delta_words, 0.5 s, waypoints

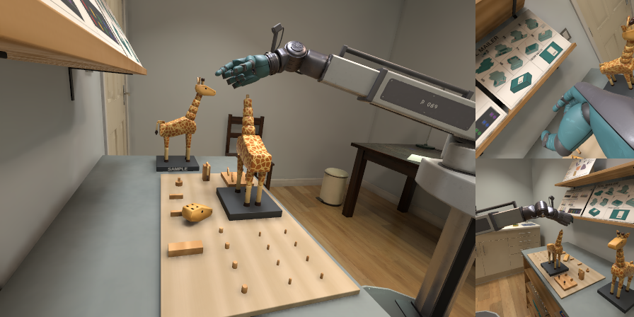R -30 -35 680, -46 28 -84, -82 22 53, 22, tips 15 19 121, 16 76 123, 6 36 87, -8 31 78, -18 32 70. Camera 354, 3 28 96, 100 -10 0

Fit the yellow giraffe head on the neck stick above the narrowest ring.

R left 29 down 125 near 72 tipaway 31 ccw 3 tipright 13 open 1t500500500i500500500m500500500r500499499l500500500
